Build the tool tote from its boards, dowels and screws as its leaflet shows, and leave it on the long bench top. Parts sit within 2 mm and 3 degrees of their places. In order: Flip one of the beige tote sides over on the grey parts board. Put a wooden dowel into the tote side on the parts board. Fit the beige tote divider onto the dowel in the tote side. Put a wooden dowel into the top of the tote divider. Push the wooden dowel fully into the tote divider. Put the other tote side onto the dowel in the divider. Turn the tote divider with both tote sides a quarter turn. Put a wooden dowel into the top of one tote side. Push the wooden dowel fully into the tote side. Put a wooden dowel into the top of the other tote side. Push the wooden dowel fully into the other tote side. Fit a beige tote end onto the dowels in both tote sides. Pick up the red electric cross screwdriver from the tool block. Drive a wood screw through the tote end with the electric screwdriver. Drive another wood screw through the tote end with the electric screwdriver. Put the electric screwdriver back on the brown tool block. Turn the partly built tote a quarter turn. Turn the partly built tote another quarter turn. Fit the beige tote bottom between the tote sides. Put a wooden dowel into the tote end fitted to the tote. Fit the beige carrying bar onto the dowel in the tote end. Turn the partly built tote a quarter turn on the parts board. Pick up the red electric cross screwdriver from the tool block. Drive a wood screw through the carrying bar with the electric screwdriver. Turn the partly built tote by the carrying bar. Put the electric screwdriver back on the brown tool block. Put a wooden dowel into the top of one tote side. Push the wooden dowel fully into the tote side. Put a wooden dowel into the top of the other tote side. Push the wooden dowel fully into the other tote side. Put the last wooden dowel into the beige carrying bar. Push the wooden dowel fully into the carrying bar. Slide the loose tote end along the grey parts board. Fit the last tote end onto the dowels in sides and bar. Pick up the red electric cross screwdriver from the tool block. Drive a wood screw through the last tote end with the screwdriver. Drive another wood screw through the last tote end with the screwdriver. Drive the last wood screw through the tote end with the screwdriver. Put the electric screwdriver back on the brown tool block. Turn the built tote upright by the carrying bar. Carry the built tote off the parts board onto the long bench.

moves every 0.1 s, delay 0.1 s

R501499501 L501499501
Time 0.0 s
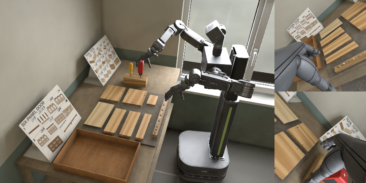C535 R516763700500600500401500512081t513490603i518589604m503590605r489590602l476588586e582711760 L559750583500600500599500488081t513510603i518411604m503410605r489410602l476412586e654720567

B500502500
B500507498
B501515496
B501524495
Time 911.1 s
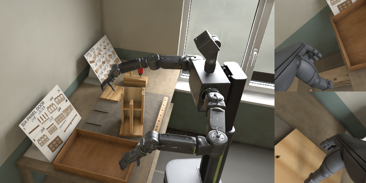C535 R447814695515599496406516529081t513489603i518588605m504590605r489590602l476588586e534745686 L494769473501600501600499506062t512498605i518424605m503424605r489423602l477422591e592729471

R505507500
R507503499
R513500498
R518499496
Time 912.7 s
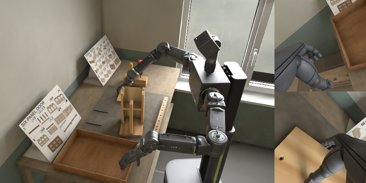C535 R480818685514599495406515529081t513489603i518589604m504590605r489591602l476588586e554735712 L494769473501600501600499506062t512498605i518424605m503424605r489423602l477422591e591729471

R536500490
R536500490r500499500
R536499490i501500500
R536499490
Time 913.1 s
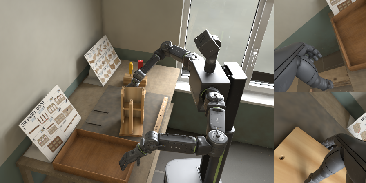C535 R491818682514599495406515529081t513489603i517590604m504590605r489591602l476588586e561735717 L494769473501600501600499506062t512498605i518424605m503424605r489423602l477422591e591729471

R536499490
R536500490
R536500490
R535500490r500498500
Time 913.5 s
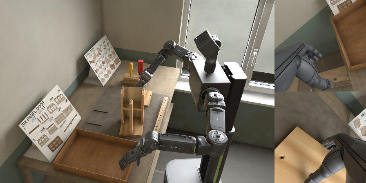C535 R505818678515599495406515529081t513489603i518590604m504590605r489591602l476588586e568735721 L494769473501600501600499506062t512498605i518424605m503424605r489423602l477422591e591729471

R531500491
R526500493
R515498496
R506494499
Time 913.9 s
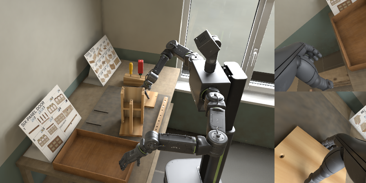C535 R515818675515599495406515529081t513489603i518590604m504590605r489590602l476588586e573736723 L494769473501600501600499506062t512498605i518424605m503424605r489423602l477422591e591729471

R499485500
R497476501
R498473501r500501500
R499477501
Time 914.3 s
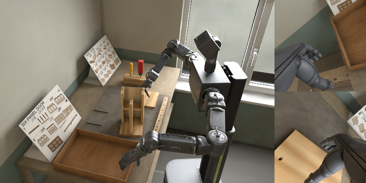C535 R514812675515599495406516530081t513489603i518590604m504590605r489589602l476588586e575735724 L493769473501600501600499506062t512498605i518424605m503424605r489423602l477422591e591729471

R500486501
hold
hold
R501499500
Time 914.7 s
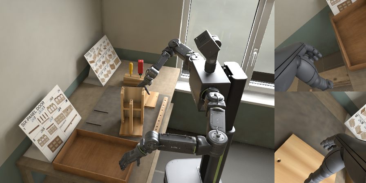C535 R514808675515599495406516529081t513489603i518590604m504590605r489590602l476588586e577734724 L494769473501600501600499506062t512498605i518424605m503424605r489423602l477422591e591729471

hold
Re498497500
R501495501e497492499 L501494500e499496500
R501486501e498484499 L501486500e499487500
R501476500e499477500 L501476501e499478500
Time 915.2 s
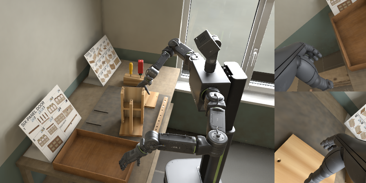C535 R514807675515599495406516529081t513489603i518590604m504590605r489590602l476588586e576733724 L494768473501600501600499506062t512498605i518424605m503424605r489423602l477422591e591729471

R501470500e500473500 L501470501e499473500
R501469500e500472500 L502468501e499472500
R501472501e499472500 L501470500e499472500
R501479501e497475499 L501478500e499475500
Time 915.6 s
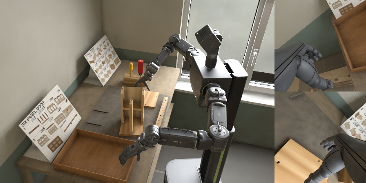C535 R514797675515599495406516529081t513489603i518590604m504590605r489590602l476588586e577724724 L494758473501600501600499506062t512498605i518424605m503424605r489423602l477422591e591721471

R501488500 L501488500
hold
hold
hold
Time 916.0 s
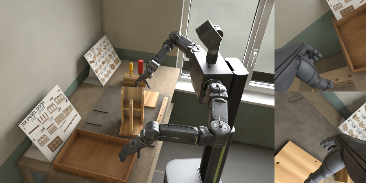C535 R514793675515599495406516529081t513489603i518590604m504590605r489590602l476588586e576718724 L494754473501600501600499506062t512498605i518424605m503424605r489423602l477422591e591714471

R501499501
hold
B499500499
B491502491
B478504478
B463508463
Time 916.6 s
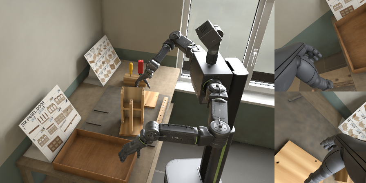C535 R515793675515599495406516530081t513489603i518590604m504590605r489590602l476588586e578718724 L493754473501600501600499505062t512498605i518424605m503424605r489423602l477422591e591714471

B451510451
B443513443
B439514438
B439514438
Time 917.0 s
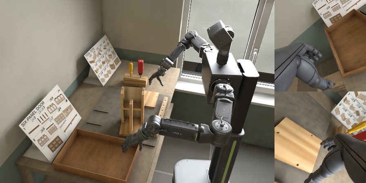C535 R545793685514599493411516542081t513489603i518590604m504590605r489590602l476588586e614718726 L497754488501600500600499492062t512498605i518424605m503424605r489423602l477422591e595714473

B443513443
B452511452
B464508463
B478504477
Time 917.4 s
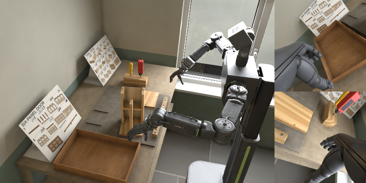C535 R584793691513599491419516556081t513489603i518590604m504590605r489590602l476588586e657718721 L504754505501600500597499476062t512498605i518424605m503424605r489423602l477422591e596714474

hold
hold
hold
hold
